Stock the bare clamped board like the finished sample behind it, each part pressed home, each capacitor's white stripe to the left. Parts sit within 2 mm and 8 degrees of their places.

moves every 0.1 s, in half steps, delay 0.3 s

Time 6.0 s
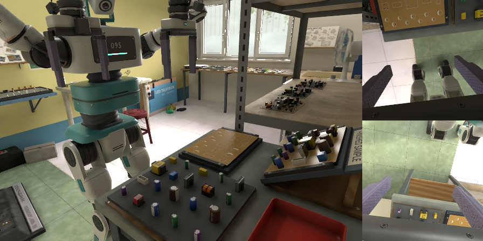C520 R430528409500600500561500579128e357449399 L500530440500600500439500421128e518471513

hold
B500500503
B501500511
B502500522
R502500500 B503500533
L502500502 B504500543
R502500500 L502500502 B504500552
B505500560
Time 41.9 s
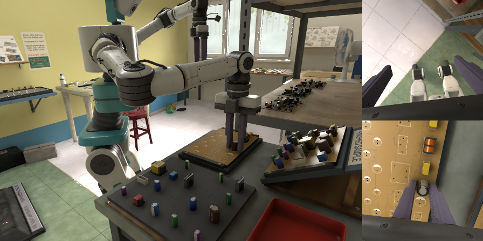C520 R542585407500600500578500438029e475525373 L524530524500600500516500401128e482471587

hold
R500480500
R500458500500500500505
R497448493500504500500
R492452482500512500500
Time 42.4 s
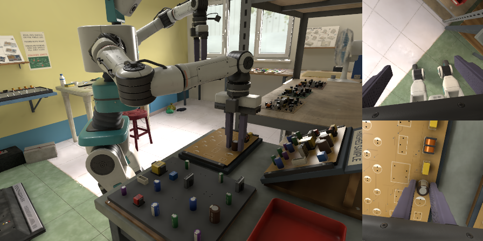C520 R542583407500600500578500438028e475524373 L524530524500600500516500401128e482471587

R481472449500534500500
R469490411500556500500
R458500386500570500500
R454500375500578500500
R453500373500580500500
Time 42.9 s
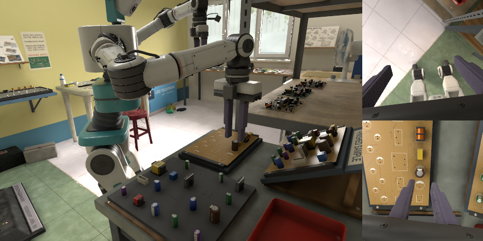C520 R539573399500600500565500424033e472520371 L524530525500600500516500401128e482471587

R453500373500582500500
R451500370500582500500
R453500371498580500500
R454504377498576502500
R457510390500570502500
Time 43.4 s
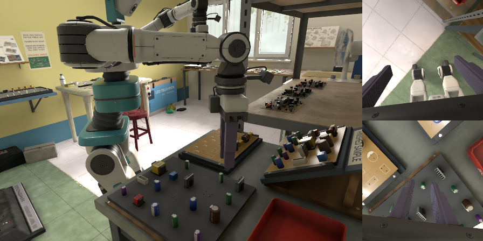C520 R526574364500600501495501400033e453502363 L524530525500600500516500401128e482471587

R472522424498548500500
R485528458498526500500
R493520484
R498508498
R500502500498500500500
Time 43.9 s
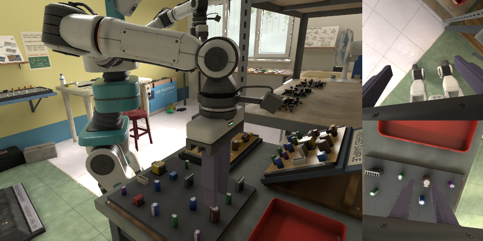C520 R516577337500600501439501421033e447496363 L524530524500600500516500401128e482471587

R500500500
hold
R502502500
R502520502
R502538502
R500538500
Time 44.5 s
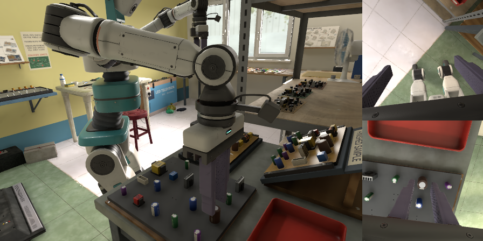C520 R515579335500600500437500422033e447496363 L524530525500600500516500401128e482471587

R500528500
R500514500
R500504500
hold
R500500500500500500467
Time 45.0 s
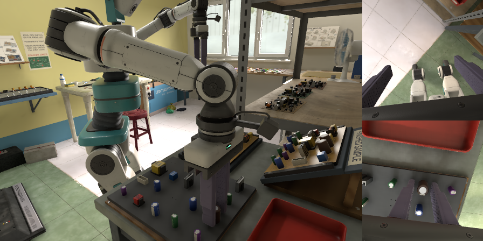C520 R516587336500600500437500422033e449498363 L524530524500600500516500401128e482471587

hold
hold
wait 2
R500500500
hold
hold
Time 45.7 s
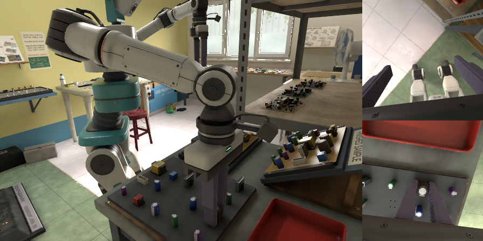C520 R516587336500600500437500422020e449498363 L524530525500600500516500401128e482471587

R500478500
R502456502
R504438511500508500500e488492499
R508436528500520500500
R519458562500544502500
R532486597502568502500
R538500615502580500500
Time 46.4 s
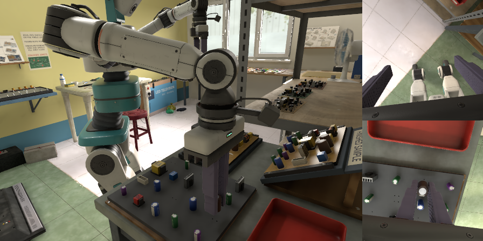C520 R516578337501600500435500424020e447496363 L524530525500600500516500401128e482471587

R537502619500584500500
R536502623500586500500
R540500624500590498500
R540500624502590498500
R539502621502588500500
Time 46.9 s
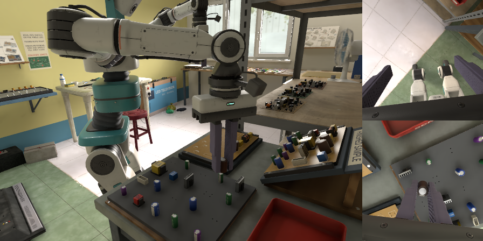C520 R525573365500600499401499483020e451501363 L524530525500600500516500401128e482471587

R533516602502574500500
R523530573500554500500
R512542539500530500500
R505544515
R500530502502502500500
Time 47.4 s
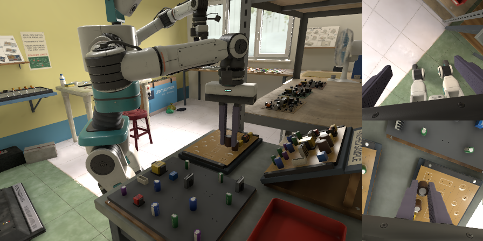C520 R535575396500600500417500555020e467519368 L524530525500600500516500401128e482471587

hold
hold
R500500500
hold
R502502500
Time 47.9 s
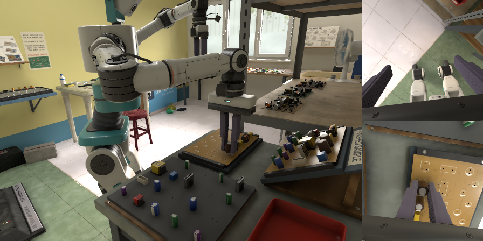C520 R535583399500600500422500563020e467521369 L524530524500600500516500401128e482471587

R502504498
R502508498
R500512500500502500500
R500520500
R500528500
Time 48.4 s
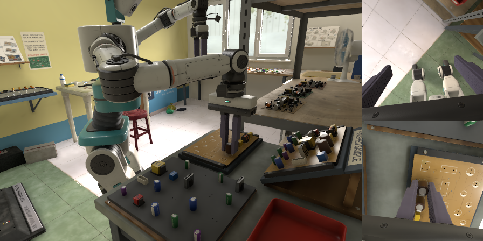C520 R536583399500600500422500562020e468521369 L524530525500600500516500401128e482471587

R500528500
hold
R500514500
R500502500
R500500500
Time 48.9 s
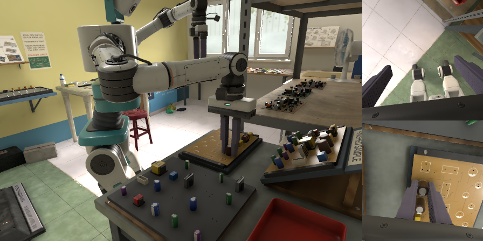C520 R536585399500600500422500563020e468522369 L523530525500600500516500401128e482471587

R500498500
hold
hold
R500498500500500500510
R500498500500500500508
hold
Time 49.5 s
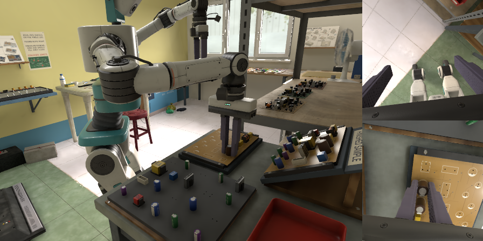C520 R536585399500600500422500563020e468522369 L524530524500600500516500401128e482471587

hold
hold
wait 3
R500480500
R498458500500500500497
R495448497
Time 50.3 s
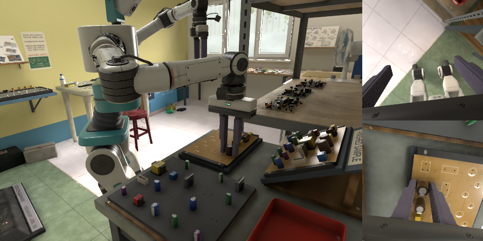C520 R536585399500600500422500563028e468522369 L524530524500600500516500401128e482471587

R485452493
R462470475
R435490459500500500500
R415500448e403384474
R406500442e395374491
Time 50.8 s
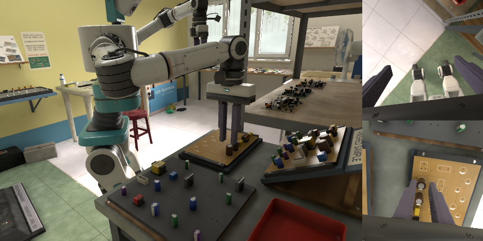C520 R532574397500600500422500563025e464515366 L524530525500600500516500401128e482471587

R405498440e400384508
R405500440
R408504443
R417508449
R443520463
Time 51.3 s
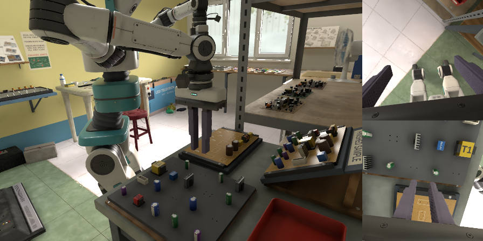C520 R509574383500600500422500563025e442490364 L524530525500600500516500401128e482471587

R468528479
R486522491
hold
hold
hold
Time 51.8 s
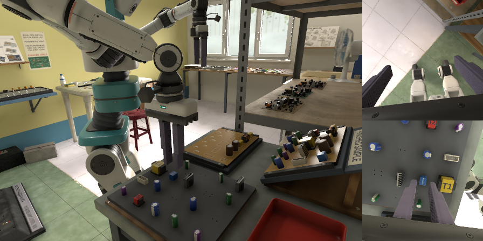C520 R493579373500600500422500563025e426477369 L524530524500600500516500401128e482471587

R502522500500498500500
R502542500
R502540500
R500526500
R500514500
hold
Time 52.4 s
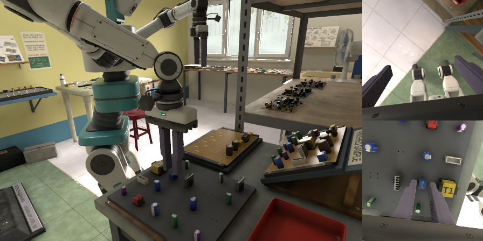C520 R493583373500600500422500562025e429478368 L524530525500600500516500401128e482471587

hold
R500500500500500500475
hold
hold
hold
hold
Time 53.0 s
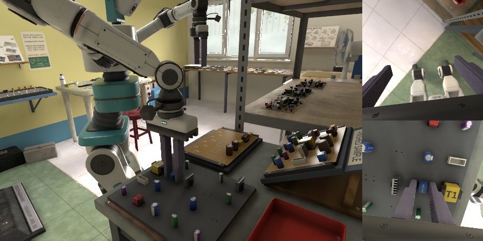C520 R494587373500600500422500562025e430479368 L524530525500600500516500401128e482471587

hold
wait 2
R500478500
R500456500500498500500e478492507
R505438503500484500500e476494507
R513436507500466500500
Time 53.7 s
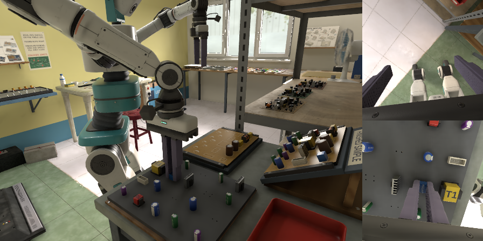C520 R494585373500600500422500562014e430479368 L524530524500600500516500401128e482471587

R526458514500440500500
R535486518500416500500
R540500521500402500500
R540502521500398500500
R540502521500398500500e536542484
